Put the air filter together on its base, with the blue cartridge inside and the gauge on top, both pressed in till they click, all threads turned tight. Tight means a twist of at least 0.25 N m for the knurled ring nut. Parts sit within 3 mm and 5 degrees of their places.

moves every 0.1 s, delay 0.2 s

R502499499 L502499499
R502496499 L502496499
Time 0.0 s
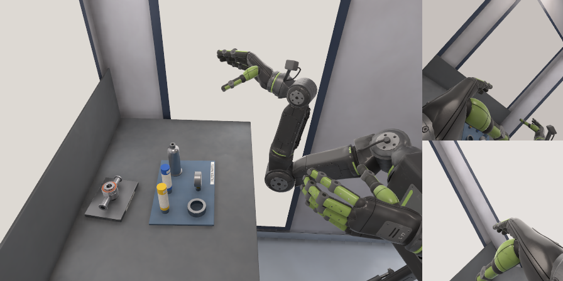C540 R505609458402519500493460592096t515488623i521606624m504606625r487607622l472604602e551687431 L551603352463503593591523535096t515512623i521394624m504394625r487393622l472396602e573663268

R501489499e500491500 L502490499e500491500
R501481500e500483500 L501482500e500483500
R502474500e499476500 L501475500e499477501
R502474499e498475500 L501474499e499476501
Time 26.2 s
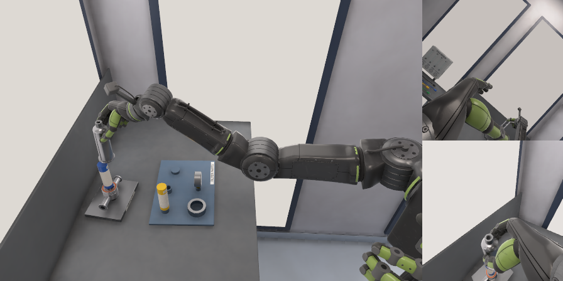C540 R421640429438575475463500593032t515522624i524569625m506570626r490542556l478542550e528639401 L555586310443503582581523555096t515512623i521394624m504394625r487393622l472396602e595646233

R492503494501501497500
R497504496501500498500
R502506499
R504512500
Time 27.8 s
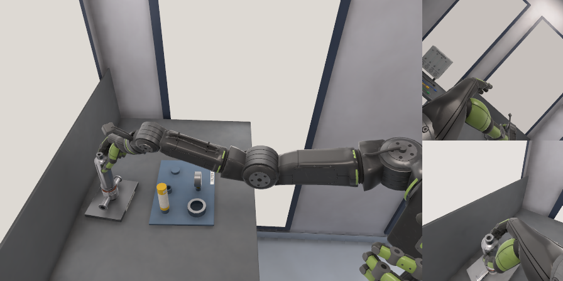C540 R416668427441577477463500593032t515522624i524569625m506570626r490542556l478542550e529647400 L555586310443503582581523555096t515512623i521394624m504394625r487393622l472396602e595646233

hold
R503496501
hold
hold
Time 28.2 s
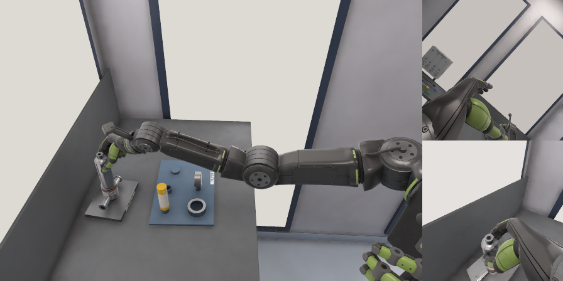C540 R416668427441577477463500593032t515522624i524569625m506570626r490542556l478542550e529647401 L555586309443503582581523555096t515512623i521394624m504394625r487393622l472396602e595646233

hold
R503498499
R502499499
R502503499
R503505500
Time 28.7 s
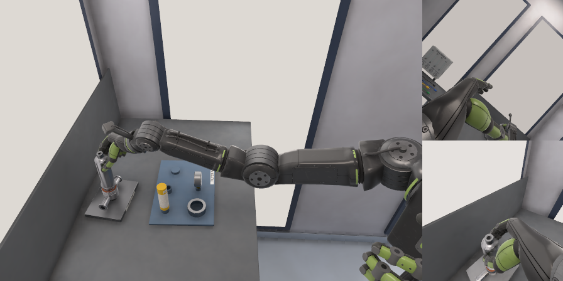C540 R416668427441577477463500593032t515522624i524569625m506570626r490542556l478542550e529646401 L555586310443503582581523555096t515512623i521394624m504394625r487393622l472396602e595646233

R503506500
R503505500
hold
R503502500t501522495m499489496
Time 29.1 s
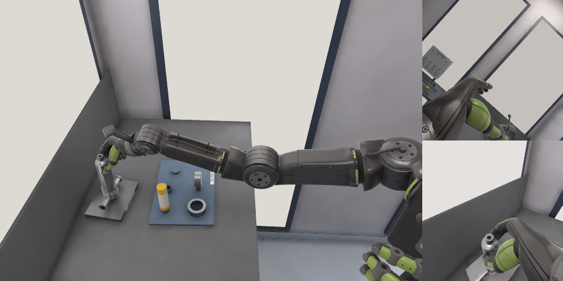C540 R416670427441577477463500593032t516522624i524569625m506569626r490542556l478542550e529648401 L555586309443503582581523555096t515512623i521394624m504394625r487393622l472396602e595646233

hold
hold
R503500499500501500500t500512498i499495499m500495498
R503498499500502500500t500501500i500501500m501500500
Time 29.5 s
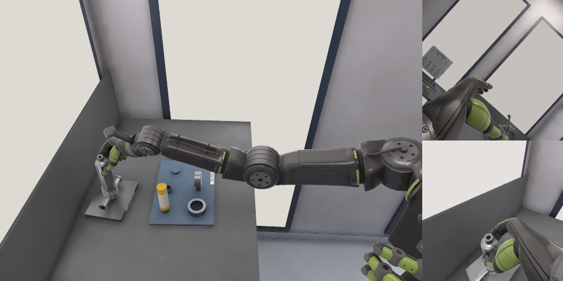C540 R416671427440577477463500593032t517521625i524568625m506569625r490542556l478542550e529647401 L555586309443503582580523555096t515512623i521394624m504394625r487393622l472396602e595646233

R503498499500503499500t500498500i500503500m500503500
R503498499500503499500t500497499i500504500m500505500
R504498500t500491499i500512500m500512500r500499502l500499501
R506498501t499478499i500522500m500521500r500497503l501498505
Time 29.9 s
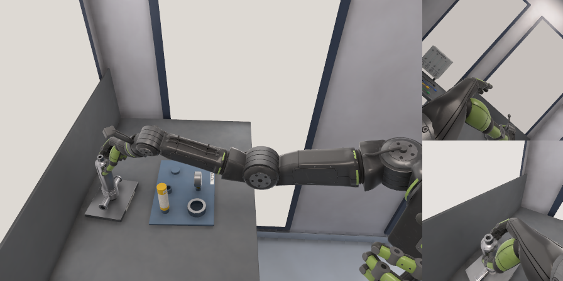C540 R416671427440577479466500594037t517519625i524570625m506571625r490542556l478542550e529647400 L555586310443503582581523555096t515512623i521394624m504394625r487393622l472396602e595646233

R513497503t499484500i500518500r500498506l500499504
R520495505t499491500r500499504l501499506
R523495503500503500500t499500500r500500503
R524497499500508500500r500500502l501499504
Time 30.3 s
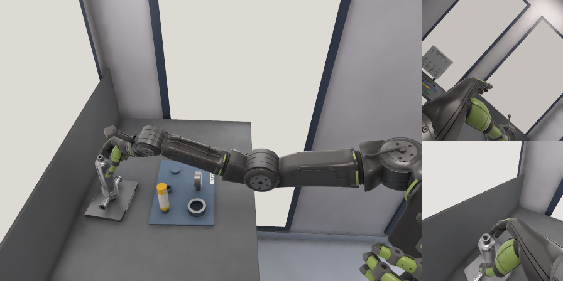C540 R420670428440577479467500594075t516501624i524591626m506591625r490540560l478540555e531655401 L555586310443503582581523555096t515512623i521394624m504394625r487393622l472396602e595646233

R533499491500515500500r500500502
R545501484500522500500r500500502
R555502479500529500500r500500502
R561502476500532500500r500500502
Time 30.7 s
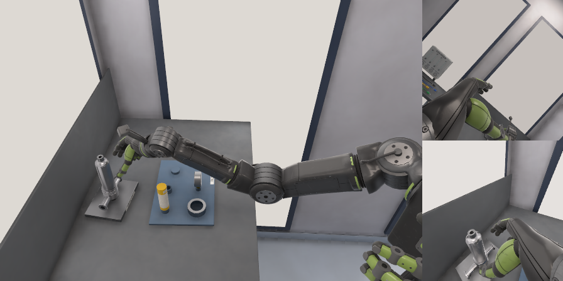C540 R432670427437577489483500599076t515501624i524592625m506592625r490540563l479539559e537669398 L555586310443503582581523555096t515512623i521394624m504394625r487393622l472396602e595647233

R562503472500533500500
R560505471500533499500e511515460
R558511473500533499500e513513452
R557519475500532499500e517513459
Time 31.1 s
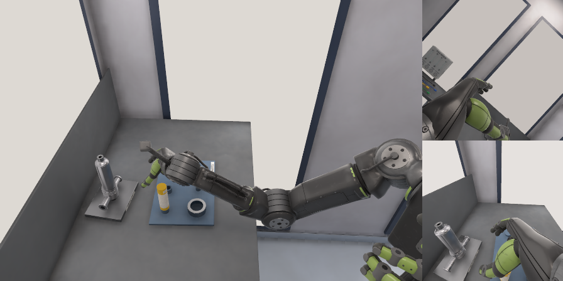C540 R457672417439577519529500596076t515501624i524592625m506592625r490540565l479539559e543680384 L555586309443503582581523555096t515512623i521394624m504394625r487393622l472396602e595646233

R554526479500530499500e520513463
R549529485500527499500e522510459
R539526490500521499500e520506463
R529519493501516499500e515502473
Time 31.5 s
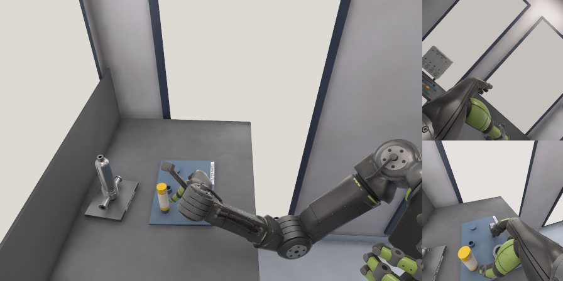C540 R481681409454578543568501573076t515501624i524592625m506592625r490540566l479539559e552686367 L555586309443503582581523555096t515512623i521394624m504394625r487393622l472396602e595647233

R516511496501509499500e507499486
hold
hold
hold
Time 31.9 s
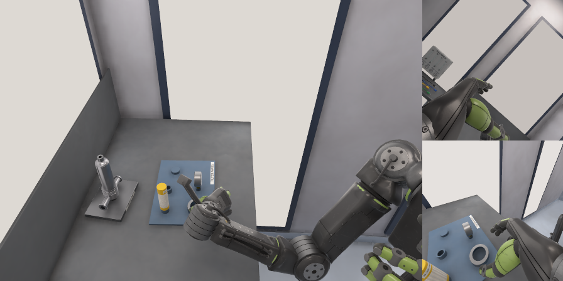C540 R492689406463578551581500559076t515501624i524592625m506592625r490540566l479539559e556687360 L555586309443503582581523555096t515512623i521394624m504394625r487393622l472396602e595646233

hold
hold
R500499500
R499499501
hold
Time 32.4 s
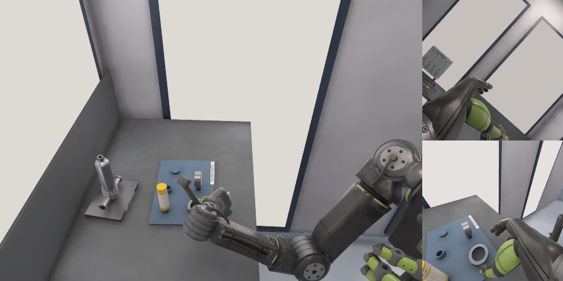C540 R492689406464578551581499559076t515501624i524592625m506592625r490540566l479539559e556687360 L555586309443503582581523555096t515512623i521394624m504394625r487393622l472396602e595646233

hold
hold
R498508504499498501500t500503500i500499500m500499500e501505507
R495518508499496501500t501510501i500496501m500495500r500501499l500500499e503509514
R492525512500496500500t500505500i500498500m500498500r499500500l500499500e504510515
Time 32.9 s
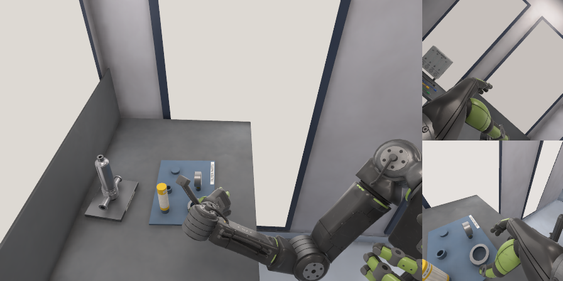C540 R491689406463578551581500559076t515501624i524592625m506592625r490540566l479539559e556688361 L555586309443503582581523555096t515512623i521394624m504394625r487393622l472396602e595646233

R491526513500496500500t501512500i500494500m500494500r500500498l500500499e503507510
R492523512t500497499i500499499m500499500r500500501l500500501e502503503
R494517509t500495500e500500501
R497509504i500502500m500502500
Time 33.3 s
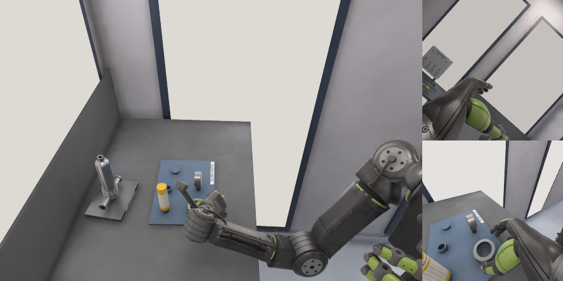C540 R487700412460578548577500563061t516511624i524587626m506587625r490540565l479539559e558691365 L555586309443503582581523555096t515512623i521394624m504394625r487393622l472396602e595646233

R500502502
hold
hold
Rt500505500i500495500m500495501
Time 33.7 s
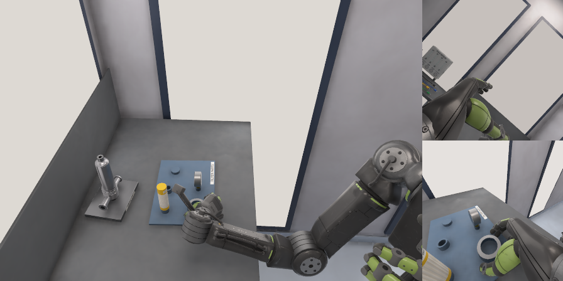C540 R486704413460578548577500564069t515505624i524589625m506588625r490540566l479539560e557691366 L555586309443503582580523555096t515512623i521394624m504394625r487393622l472396602e595646233

hold
Rt500505500i500495500m500495500
Rt500504500i500495500m499495500
Rt500504500i500495500m499495500
Rt500504500i500495500m499495500
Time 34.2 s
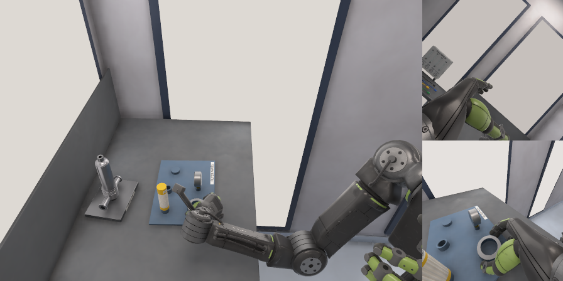C540 R486704414460578548577500563060t515509624i524583625m507584625r490540566l479539560e557691366 L555586309443503582581523555096t515512623i521394624m504394625r487393622l472396602e595647233

Rt500499500i500499500m499495500
Rm499495500
Rm500495500
Rm500495500
Rt500501500m499500500
Rt500508500i500496500m499498500r500500499l500500499
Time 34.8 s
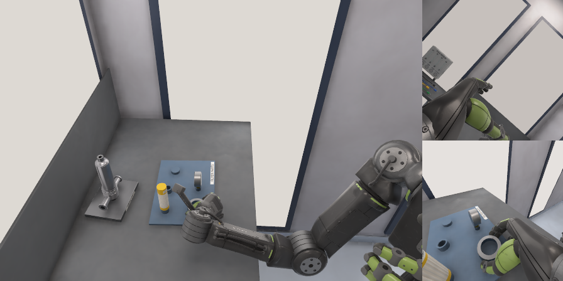C540 R486704414460578548577500563056t515509624i524580626m507579625r490540566l479539560e557691366 L555586309443503582581523555096t515512623i521394624m504394625r487393622l472396602e595647233

Rt500515499i499493499m499494499r500500497l501500497
Rt501519498i499491499m499491498
R501498499r500500497l501501497
R501491499t501518498i499490499m499489498r500500497l501500497
R501480499
R503465498m500490498r500500497l500500498
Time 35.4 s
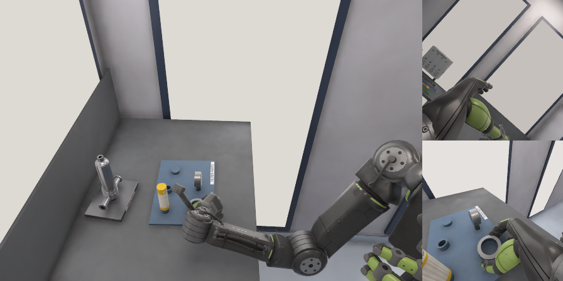C540 R485703413461578548577500564052t515512624i524579625m506579625r490540562l479540556e557690366 L555586309443503582581523555096t515512623i521394624m504394625r487393622l472396602e595647233

R505454496500500501500l500500498
R508446493r500501497l500500498
R509440491e485479488
R510439491l500501498e484474482
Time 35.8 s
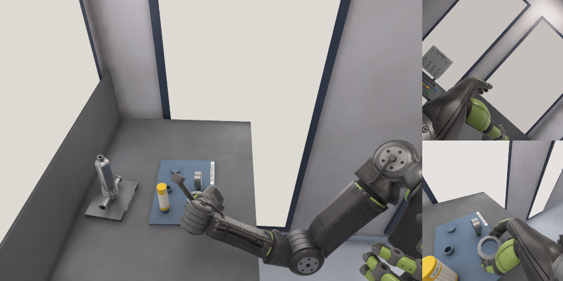C540 R486688412460578548577501564052t515512625i523578625m506578625r490540559l479540553e553686364 L555586309443503582581523555096t515512623i521394624m504394625r487393622l472396602e595646233

R509439490r499501498l500501499e485470479
R508443491e485468480
R507447493e487468483
R506459495r500502499l500501499e490474488
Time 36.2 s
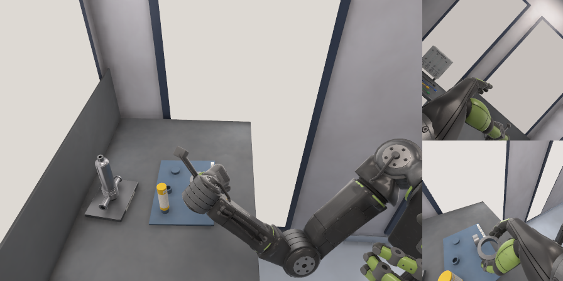C540 R490662408460578547577501564052t515512625i523578625m506578625r490541557l479540552e546673356 L555586309443503582581523555096t515512623i521394624m504394625r487393622l472396602e595646233

R504470496e493480492
R502485498
hold
hold
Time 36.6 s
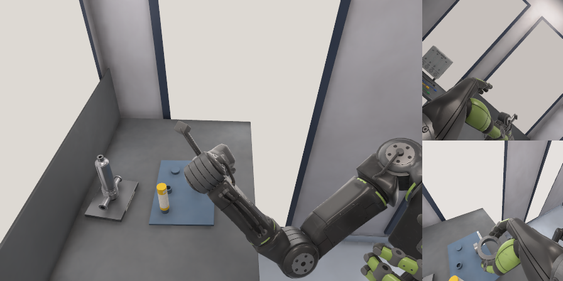C540 R492646406460578547577501564052t515512625i523578625m506578625r490543556l478541551e542665352 L555586309443503582581523555096t515512623i521394624m504394625r487393622l472396602e595646233

hold
hold
B503499500
B512497501
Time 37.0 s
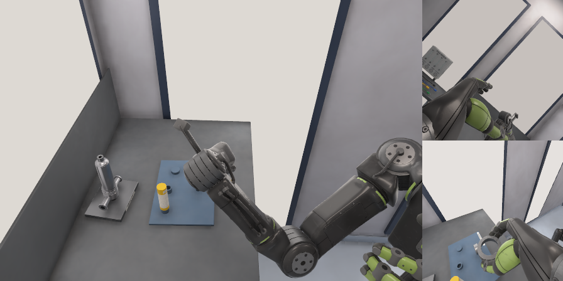C540 R492646406460578548577501564052t515512625i523578625m506578625r490543556l478541551e543665352 L555586309443503582581523555096t515512623i521394624m504394625r487393622l472396602e595646233

R500499500 B524494503
B535491504
B543488504
B546487504
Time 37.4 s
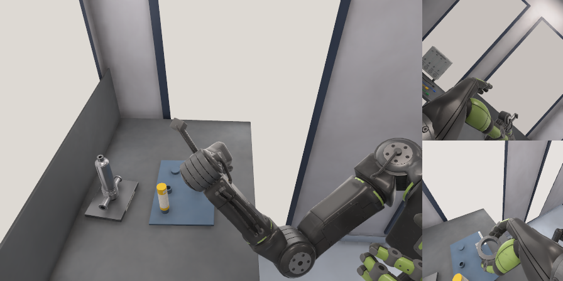C540 R486646404459578547577501564052t515512625i523578625m506578625r490543556l478541551e533665350 L550585308443503582580523555096t515512623i521394624m504394625r487393622l472396602e587647231

B545488504
B539490503
B530492503
B519495502
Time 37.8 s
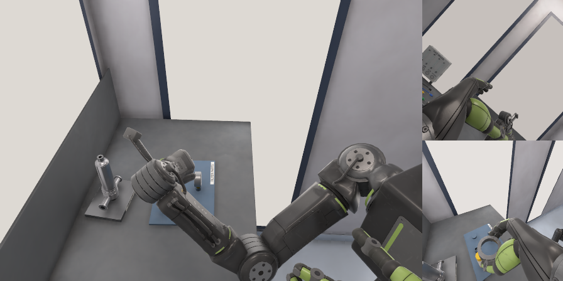C540 R462647398459578547576500565052t515512625i523578625m506578625r490543556l478541551e513665345 L527587303442503581580522556096t515512623i521394624m504394625r487393622l472396602e568646227

hold
hold
hold
hold
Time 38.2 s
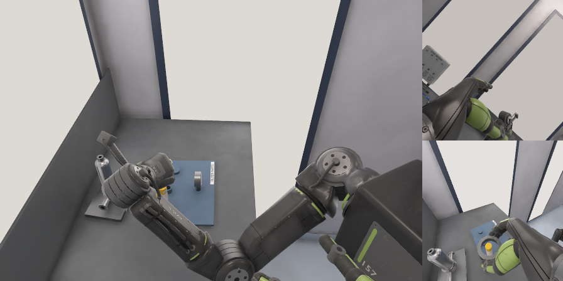C540 R456647396459578547576501565052t515512625i523578625m506578625r490543556l478541551e509665344 L521586301441503581579523556096t515512623i521394624m504394625r487393622l472396602e563646226

hold
hold
hold
hold
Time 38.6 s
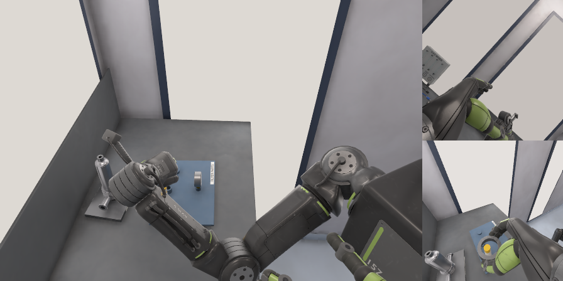C540 R457646396459578547576501565052t515512625i523578625m506578625r490543556l478541551e509665344 L522586301441503581579523557096t515512623i521394624m504394625r487393622l472396602e564647226

hold
hold
R496499505500492500500e499506508
R489500510500483500500e498513517
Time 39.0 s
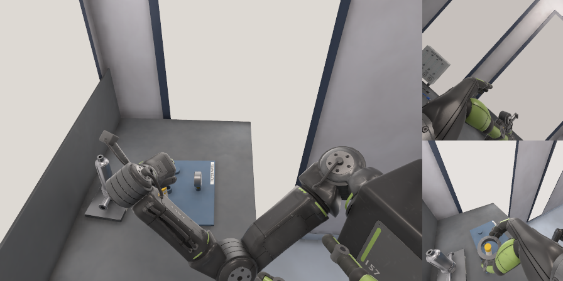C540 R457646397459578547576501565052t515512625i523578625m506578625r490543556l478541551e509665344 L522586301441503581579523556096t515512623i521394624m504394625r487393622l472396602e564646226

R486499516500475500500e499515517
R484498518500470500500e501512512
R484498518500468500500e501511513
R483498518501467500500e498510520 L502499500
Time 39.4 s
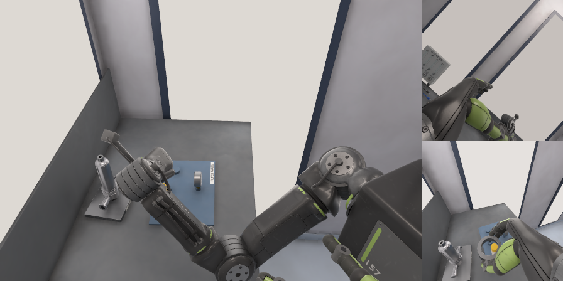C540 R451647401447578533554501584052t515512625i523578625m506578625r490543556l478541551e508670350 L522586301441503581579523556096t515512623i521394624m504394625r487393622l472396602e564646226

R481498520501467500500e495506522
R479498522501467500500e492500523
R475498524500467500500
R470498526500467500500
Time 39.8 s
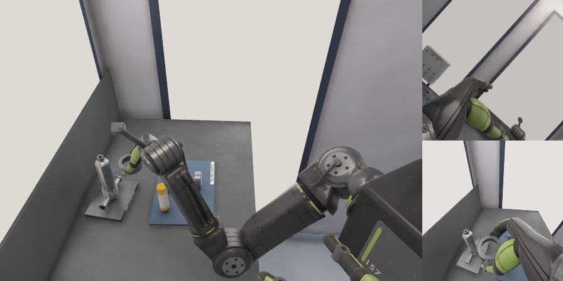C540 R442647408438579505507500600052t515512625i523578625m506578625r490543556l478541551e506673359 L522586301441503581579523556096t515512623i521394624m504394625r487393622l472396602e564647226

R467500527500467500500
R467501527500467500500
R472503524500467500500
R478504519500467500500
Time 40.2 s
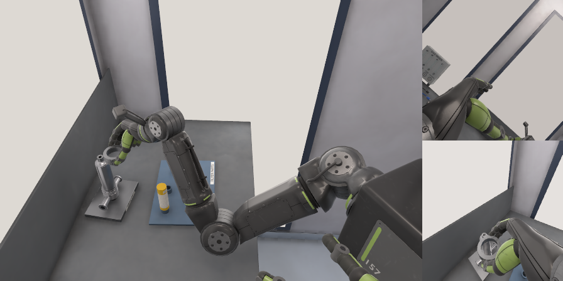C540 R429647419444579475458500591052t515512625i523578625m506578625r490543556l478541551e500666374 L522586302441503581579523557096t515512623i521394624m504394625r487393622l472396602e564647226

R482505515500467500500
R485506512500468500500
R489506509499471500500
R492505506499475500500
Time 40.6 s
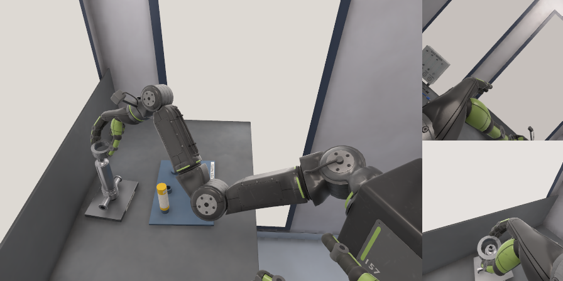C540 R419650426464580452420499560052t515512625i523578625m506578625r490543556l478541551e497656392 L522586302441503581579523556096t515512623i521394624m504394625r487393622l472396602e564647226

R496502502500485500500
hold
R502499498
hold
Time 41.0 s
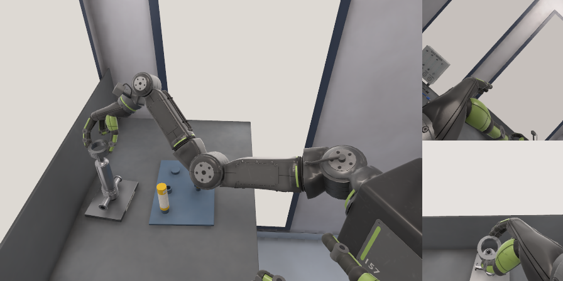C540 R416652428479579443406500533052t515512625i523578625m506578625r490543556l478541551e497650401 L522586302441503581579523556096t515512623i521394624m504394625r487393622l472396602e564647226

hold
hold
hold
R503498499
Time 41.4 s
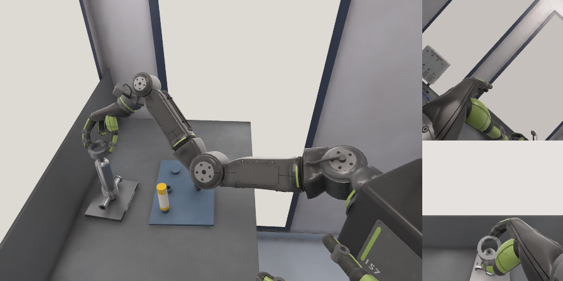C540 R416652428479579443406500534052t515512625i523578625m506578625r490543556l478541551e497650401 L522586301441503581579523556096t515512623i521394624m504394625r487393622l472396602e564647226

R503498499
hold
hold
hold
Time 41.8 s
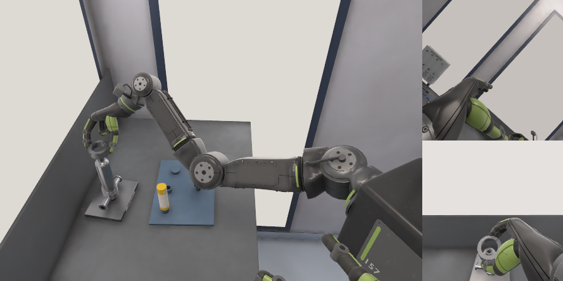C540 R417652428479579443406500534052t515512625i523578625m506578625r490543556l478541551e497650401 L522586302441503581579523556096t515512623i521394624m504394625r487393622l472396602e564647226

R500505499498500501500
R499511498497500502500
R500512498
R501509499
R502511499
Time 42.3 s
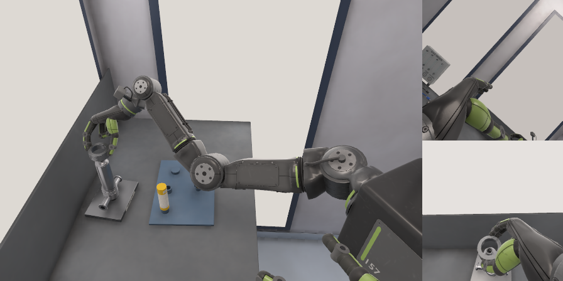C540 R416656427478578441406499534052t515512625i523578625m506578625r490543556l478541551e497653400 L522586302441503581579523556096t515512623i521394624m504394625r487393622l472396602e564647226

R502516499
R502522500
R502526500
R502529499
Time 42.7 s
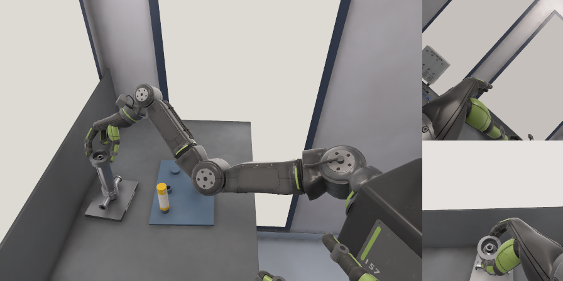C540 R416663427478578441406499534052t515512625i523578625m506578625r490543556l478541551e499657400 L522586302441503581579523556096t515512623i521394624m504394625r487393622l472396602e564647226

R502530500
R502529500
R502526500
R502521500
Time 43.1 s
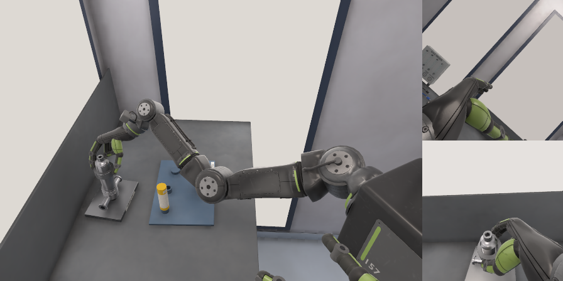C540 R416676427478577441406499534052t515512625i524578625m506578625r490543556l478541551e501664399 L522586302441503581579523556096t515512623i521394624m504394625r487393622l472396602e564647226

R502515500
R502507500
hold
hold
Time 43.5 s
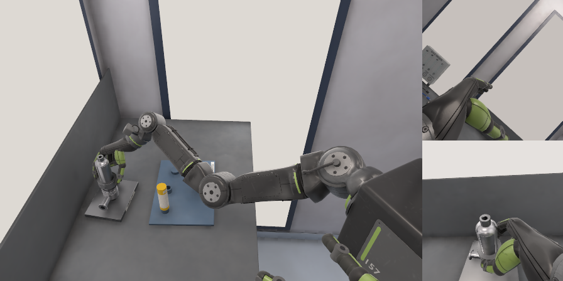C540 R416685427478577441406499534052t515512625i524578625m506578625r490543556l478541551e503668399 L522586302441503581579523557096t515512623i521394624m504394625r487393622l472396602e564647226

hold
R502498499
hold
R502499500
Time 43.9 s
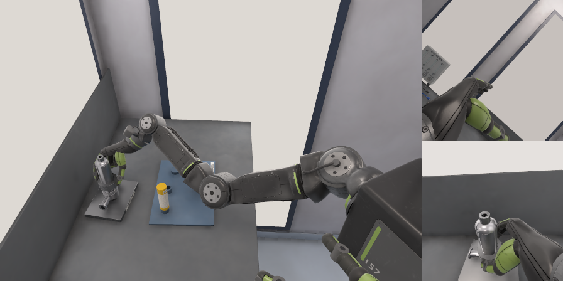C540 R416686427478578441406499534052t515512625i524578625m506578625r490543556l478541551e503668399 L522586302441503581579523556096t515512623i521394624m504394625r487393622l472396602e564647226

R501500500
R501505500
R502510499
R502510499
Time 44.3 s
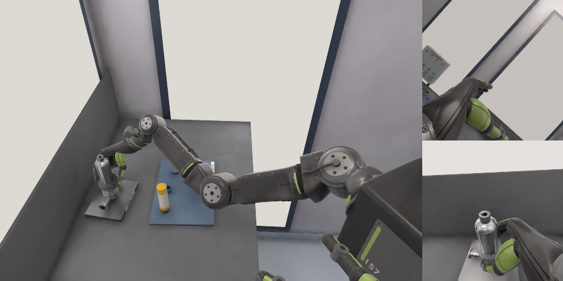C540 R415686427478578441406499534052t515512625i524578625m506578625r490543556l478541551e503668399 L522586302441503581579523556096t515512623i521394624m504394625r487393622l472396602e564647226

R501507500
R502502500t500518497m500491498
Rt499519497
hold
